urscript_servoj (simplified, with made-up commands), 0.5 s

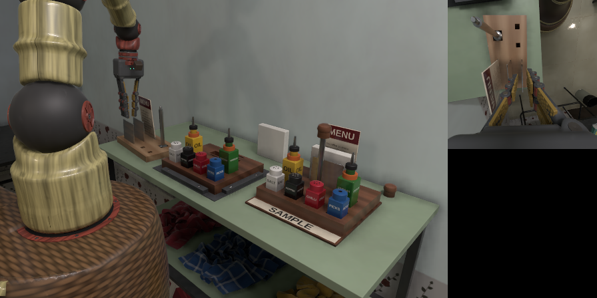R joints -35 21 25 80 4 57 -39, 524 366 135, -9 1 -100, -95 31 8, 20. Torso joints 213. Base. Camera -282 -547 460, 78 50 -37, 54 -84 1
servoj([-0.6101, 0.3604, 0.4443, 1.4037, 0.0687, 0.9928, -0.6820])
rq_move(216)
set_torso([0.213])
set_base([0.000, 0.000, 0.0000])

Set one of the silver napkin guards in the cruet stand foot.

servoj([-0.6167, 0.3995, 0.4434, 1.3708, 0.0800, 0.9800, -0.6743])
set_base([0.000, 0.000, 0.0001])
